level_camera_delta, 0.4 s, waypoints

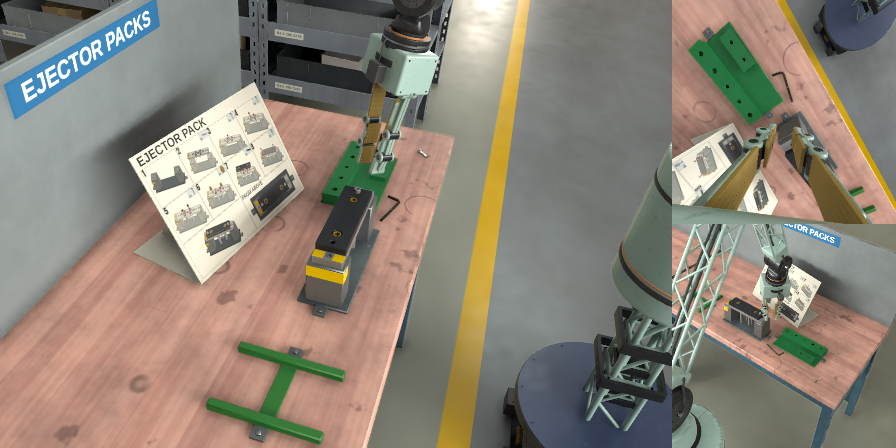R 115 652 1037, -16 98 -9, 52 0 -86, 33. Camera 821, 4 63 78, 100 -6 0

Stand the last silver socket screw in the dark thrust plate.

R535520579483451518501
